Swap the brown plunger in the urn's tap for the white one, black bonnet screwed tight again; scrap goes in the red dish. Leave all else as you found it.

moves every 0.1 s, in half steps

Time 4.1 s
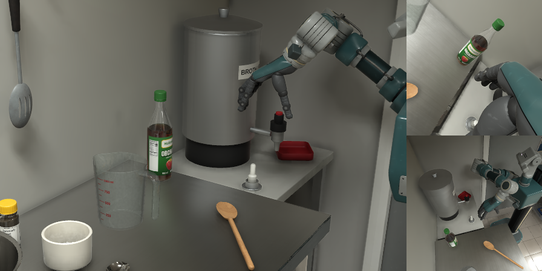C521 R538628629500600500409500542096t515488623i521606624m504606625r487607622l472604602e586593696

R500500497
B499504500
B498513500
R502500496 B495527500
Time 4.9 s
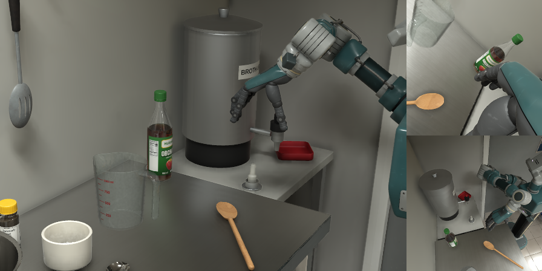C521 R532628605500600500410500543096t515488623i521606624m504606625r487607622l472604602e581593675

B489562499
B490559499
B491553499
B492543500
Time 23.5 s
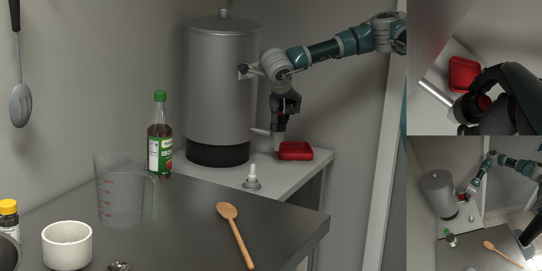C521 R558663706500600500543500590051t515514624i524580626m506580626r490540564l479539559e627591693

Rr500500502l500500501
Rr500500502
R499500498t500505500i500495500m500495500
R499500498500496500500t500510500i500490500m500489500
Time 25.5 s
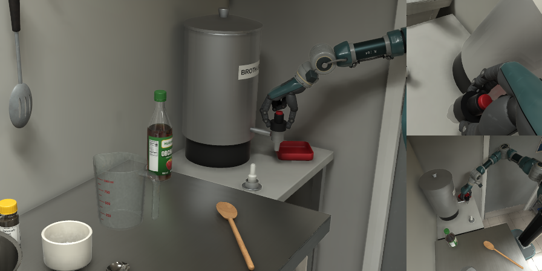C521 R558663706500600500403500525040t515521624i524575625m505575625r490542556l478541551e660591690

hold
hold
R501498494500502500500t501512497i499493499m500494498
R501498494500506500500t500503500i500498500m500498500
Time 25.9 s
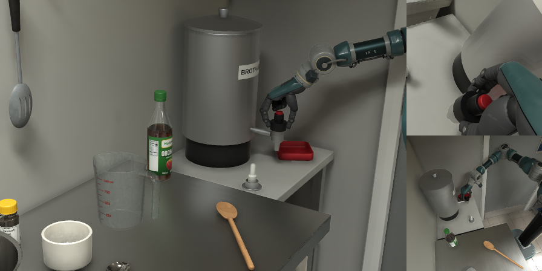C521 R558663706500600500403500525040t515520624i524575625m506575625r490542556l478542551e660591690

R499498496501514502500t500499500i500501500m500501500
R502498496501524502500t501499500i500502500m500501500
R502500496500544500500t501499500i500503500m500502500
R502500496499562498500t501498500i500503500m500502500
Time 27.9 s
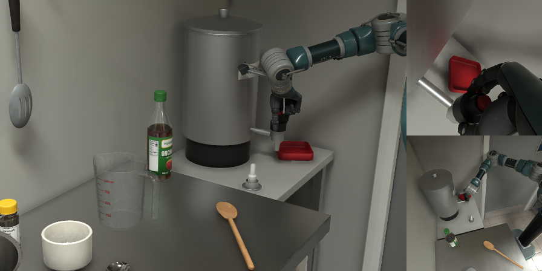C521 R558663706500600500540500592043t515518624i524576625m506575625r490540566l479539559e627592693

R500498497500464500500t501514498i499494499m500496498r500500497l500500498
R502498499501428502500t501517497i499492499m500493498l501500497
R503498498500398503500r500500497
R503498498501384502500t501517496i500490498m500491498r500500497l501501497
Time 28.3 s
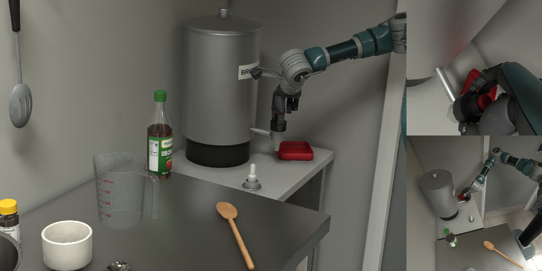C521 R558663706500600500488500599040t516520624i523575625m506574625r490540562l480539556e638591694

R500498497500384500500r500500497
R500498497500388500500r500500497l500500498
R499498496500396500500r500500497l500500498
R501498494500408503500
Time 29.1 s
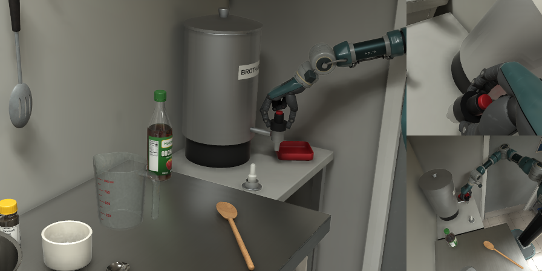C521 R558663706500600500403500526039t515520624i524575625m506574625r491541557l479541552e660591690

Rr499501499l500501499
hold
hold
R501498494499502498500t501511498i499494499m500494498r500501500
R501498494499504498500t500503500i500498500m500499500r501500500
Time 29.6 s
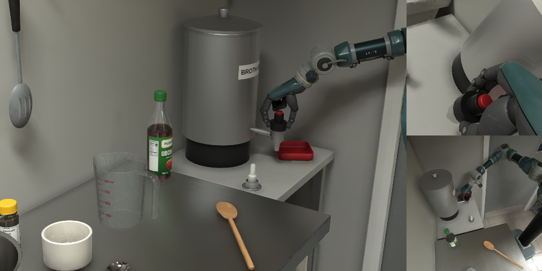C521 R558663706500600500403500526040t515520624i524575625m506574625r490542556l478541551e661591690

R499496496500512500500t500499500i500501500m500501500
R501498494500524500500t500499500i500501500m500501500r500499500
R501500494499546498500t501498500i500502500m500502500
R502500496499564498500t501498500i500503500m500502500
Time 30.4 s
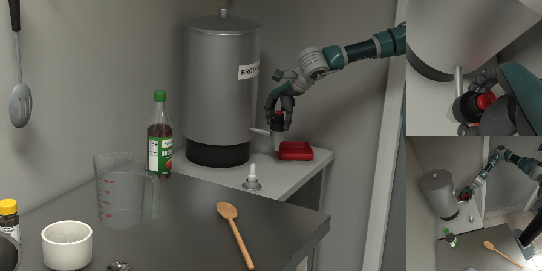C521 R558662706500600499458501591050t515515624i524580625m506580626r490541557l478541552e651591692

R499500496502616499500t500499500r500499505l500499503
R500496497502618499500t500499500l501498506
R502498496499616498500
R504500495499582498500r500501504l500499504
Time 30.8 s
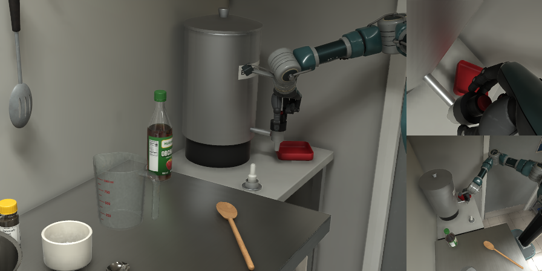C521 R558662706499600500535500594051t515514624i524580625m506580626r490540562l479539558e631592694

R502498496500538497500l500500502
Rr500501503
R503498498499502498500r500500502
hold
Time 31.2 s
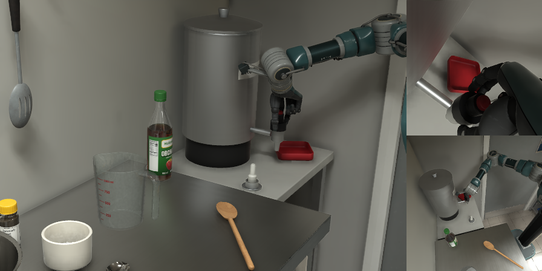C521 R558662706500600500543500590051t515514624i524580625m506580626r490540566l479539559e627593693

hold
hold
R500500497500498500500t500502500i500498500m501498500
R502498496500494500500t500507500i500493500m501492500
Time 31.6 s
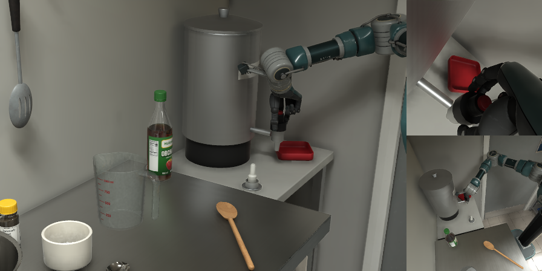C521 R558662706500600500543500590050t515514624i524579625m506580626r490540566l479539559e627593693

R502498496500486500500t500504500i500495500m500495500
R500498497501474502500t501506500i499498500m500498499r500500499
R502498499501440502500t501511498i499497499m500497498r500500497l500501498
R500498497500406500500t501517497i499493499m500494498l501500497
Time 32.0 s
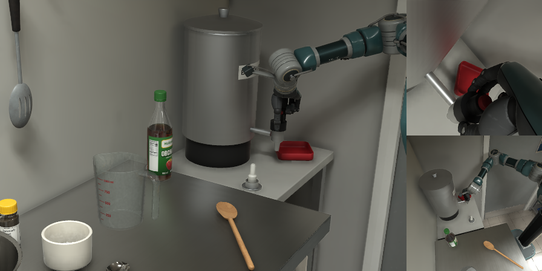C521 R558663706500600500514500599041t516519624i523575625m506575625r490540564l479539558e632592694

R503498498500386500500t500515497r500500497l501500497
R502498499500382503500t499516497i499491499m500492499r500500497l501501498
R500496497500386503500i499490498m500491498l500500498
R500496497501392502500t499516497r499500497l500500498
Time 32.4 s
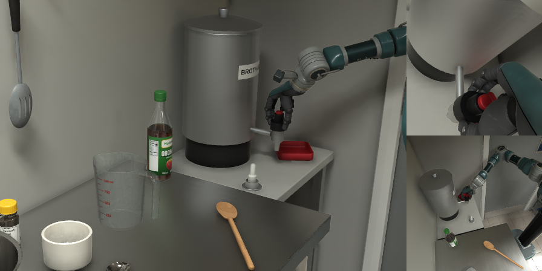C521 R558662706501600499447501584040t516520624i523575625m506574625r491540561l479540555e652592692

R500498497501404502500l500500498
R502498496500416503500r500501497l500501498
R502498496498424501500
R500496497498440501500
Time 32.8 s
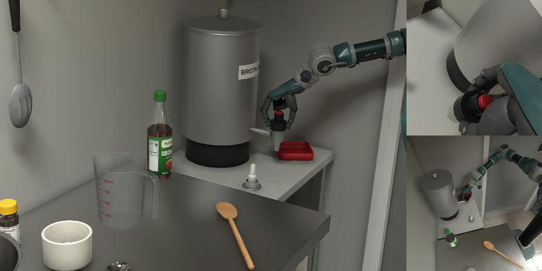C521 R558663706501600500408501538040t515520624i523575625m506574625r490541558l479540553e660592690

R500496497501468502500r500501498l500501498
hold
hold
R501498494498502501500t500513497i500493499m500494498r499501499
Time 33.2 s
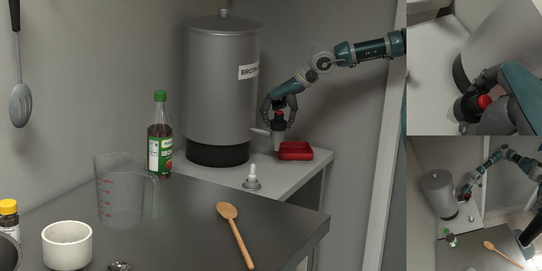C521 R558662706500600500403500525040t515520624i523575625m506574625r490542556l478541551e661592690

R501498494498504501500t500505500i500497500m500498500r500501500
R501496494500512500500t500499500i500501500m500501500r500500501l500500501
R501496494500524500500t500499500m500501500
R502498496500544500500t501498500i500502500m500501500
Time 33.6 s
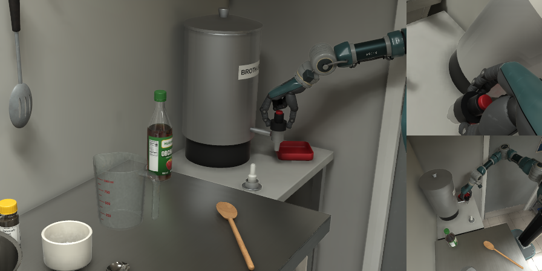C521 R558662706500600500407500536044t514518624i524576625m506577625r490542557l478541552e661592690

R500500497500562500500t501498500i500502500m500502500e484494505
R500500497500576500500t501496500i500504500m500503500
R500500497500590500500t500497500
R500500497500604500500t500497500i500501500r500499502l500499501
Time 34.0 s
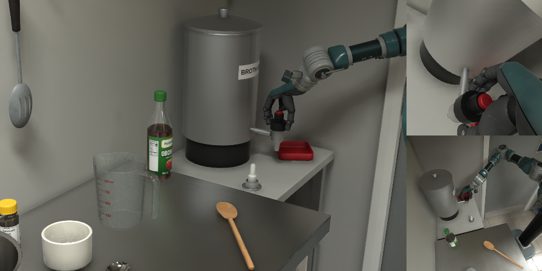C521 R558662706500600500440500580050t515515624i524580625m506580626r490542557l478541552e656591691

R499498498500614500500t500499500r500500503e408498518
R500498497499618498500r500499503l501498503
R500496497500620497500l501498504
R502498496500616497500r500498504l501499506
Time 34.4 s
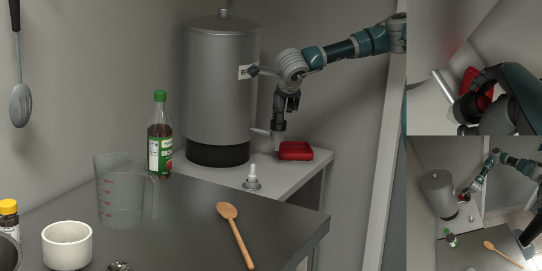C521 R558662706499600500518500598051t515514624i524579625m506580626r490541561l479539556e636592694

R501498494500582497500
R504498495499538498500r500500502
Rr500500502
hold
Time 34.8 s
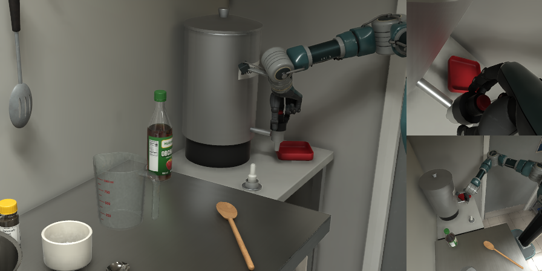C521 R558662706500600500543500590051t515514624i524579625m506580626r491540564l479539559e627593693

hold
R498500497500498500500t500505500i500496500m500495500r499501501
R498500497500496500500t500510500i500490500m500490500
R500500497500488500500t500503500i500499500m500498500r500501501
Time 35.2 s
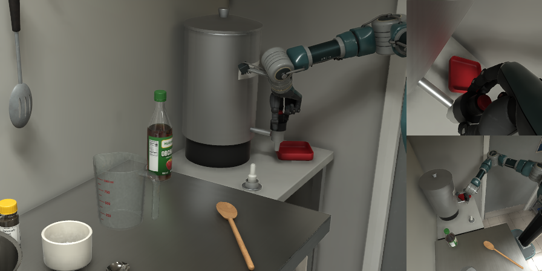C521 R558662706500600500542500591043t515518625i524576625m506576626r490540565l479539559e627593693

R502498496500474500500t500508499i499497500m500497499r500500499l500500499e520490503
R502498496500438500500t501514497i499494499m500495498r500500497l500500497
R502498499500404500500t500517497i499491499m500493498l501500497
R502498499501386502500t500517496i499490498m500490497r500500497
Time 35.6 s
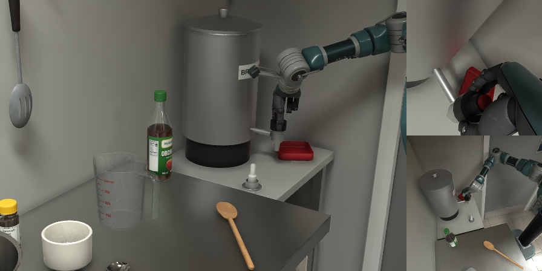C521 R558662706500600499493501600040t516520624i524575626m506575625r490540563l479539557e637591694

R502498499501384502500i499490498r500500497l501501498
R500498497501388502500l500500498
R500498497501392502500m500491498r500500497l500500498
R501498494500404500500l500500498
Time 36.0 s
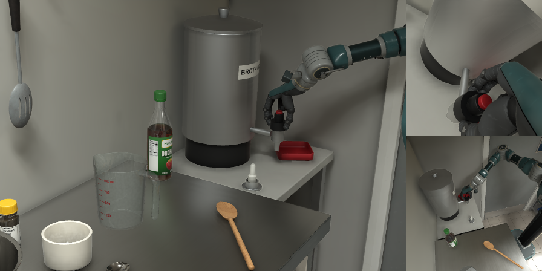C521 R558662706501600500426500567040t515520624i523575625m506575625r490540560l479539554e655591692

R502498496500416500500r500501497l500501498
R499498496498426501500
R500498497500442503500
R500498497500468503500t501516497r500501499l500501498
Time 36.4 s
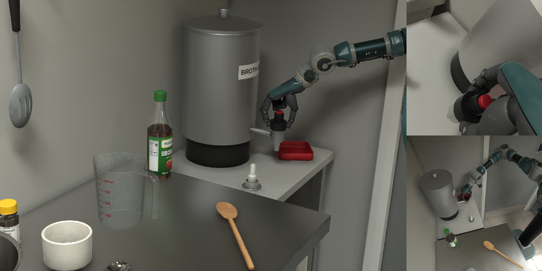C521 R558662706500600500404500527040t515520624i523575625m506575625r490541557l478540552e661592690

hold
R499498496500498500500
Rt501517497r499501499
Rt501514498i500493499m500493498
R501498494500502500500t500505499i500497499m500497499r500501500
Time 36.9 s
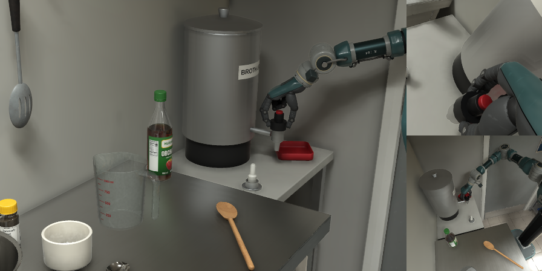C521 R558662706500600500403500525040t515519624i524574625m506574625r490542556l478541551e661592690

R501498494500504500500t500499500i500501500m500501500r501499501
R501498494500512500500i500502500m500501500
R502498496500522500500t501499500i500502500m500502500
R502498496500542500500t501498500i500503500m500502500
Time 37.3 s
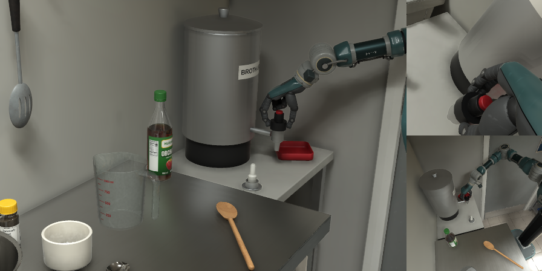C521 R558662706500600500406500533044t514518624i524576625m506577625r491541557l478541551e661592690

R502500496500560500500t500497500i500503500m500504500e486496505
R500500497500574500500t500497500
R500498500500588500500
R500500497500602500500r499500503l500500503e432500517
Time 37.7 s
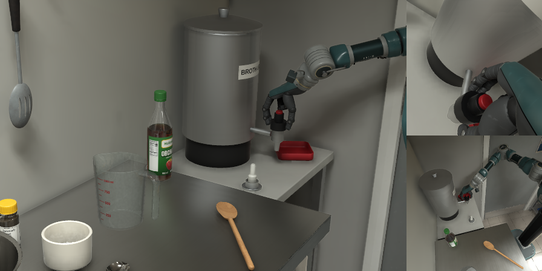C521 R558662706500600499432501573050t515515624i524579625m506580625r491541557l478541551e656591691

R500498497502614499500t500499500m500499500r500499504l500499503
R499498498502618499500i500501500r500498504l501498506
R500498497499620498500r500499505l500499503e389500507
R502498496499618498500l500500503
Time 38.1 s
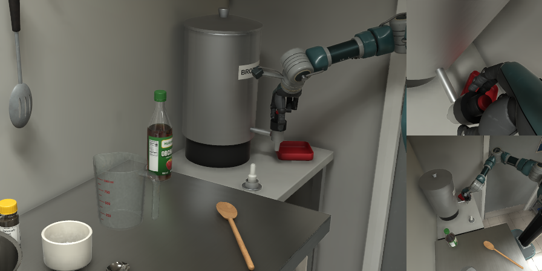C521 R558662706499600500505500600051t515514624i524580625m506580625r491539562l479540556e636591694

R502498496500586497500r500501503l500500502
R502500496500542497500
Rr500500502l500500502
hold
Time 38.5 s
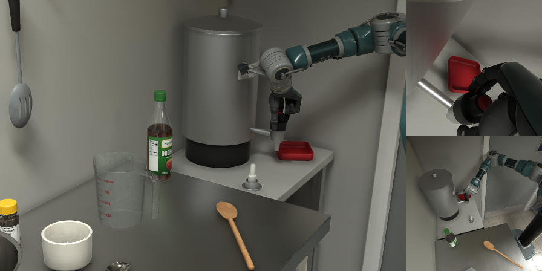C521 R558662706500600500543500590051t515514624i524580625m506580625r490540565l478540558e627592693

R502498496l501499501
Rt500504500i500496500m500496500
R499498496500498500500t500510500i500491500m500490500
R500498497500494500500t500502500i500499500m500499500
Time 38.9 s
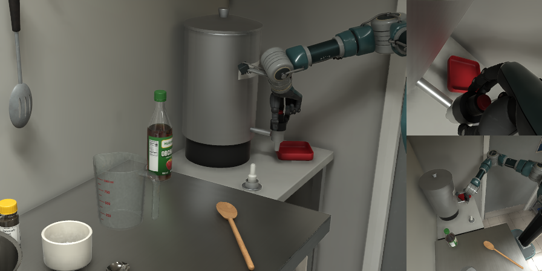C521 R558662706500600500543500590043t515518624i524576625m506575626r490540566l479539559e627592693

R500498497500486500500t501506499i500498500m500498499r500501498l500501499
R500498497498468501500t501512498i499495499m500496498r500500497l500500498
R500498497498432501500t501517497i499492499m500492498l501500497
R502498499501400502500t501515497i499492499r500500497l501500497
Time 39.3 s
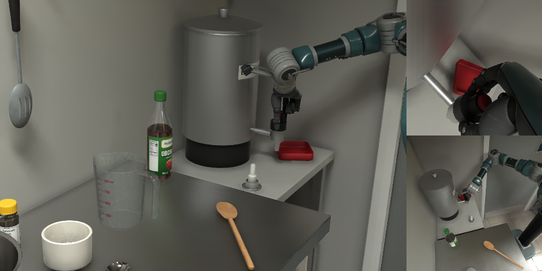C521 R558662706500600499520501598041t515520624i524576625m506575625r490540564l479539557e633591694

R502498496501384502500t501516497i499491499m500490498r500500497
R502498496501382502500m500491498r500500497l500500498
R500498497500388500500r500500497l500500498
R499498496500394500500t500516497l500500498
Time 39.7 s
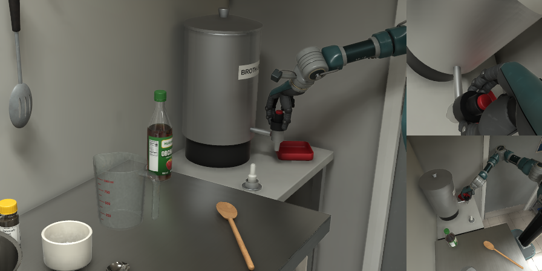C521 R558662706501600500443501582040t516520624i524575625m506575625r491540560l479539555e653591692

R501498494498408501500r500500497l500501498
R501498494500418503500
R501498494500426503500
R501498494501446502500r499501499l500501499
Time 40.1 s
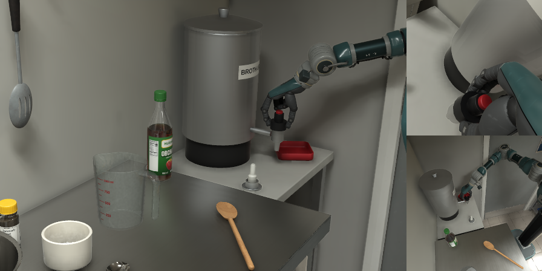C521 R558662706500600500407501536040t514520624i524575625m506575625r491540558l479540553e660592690

R499498496500472500500
R499498496500492500500
Rr500501499l500501499
R501498494
